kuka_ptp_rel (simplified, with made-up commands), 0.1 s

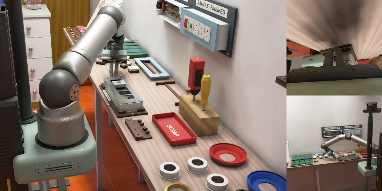R joints -49 63 27 59 -24 107 4, 317 454 29, -22 -65 -73, 94 -33 1, 8. Torso joints 412. Base. Camera -50 -1048 619, 29 87 -40, 95 -31 3

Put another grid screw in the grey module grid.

PTP_REL {A1 2.40, A2 -4.33, A3 0.83, A4 5.66, A5 1.91, A6 -6.13, A7 3.36}
GRIP(0.0)
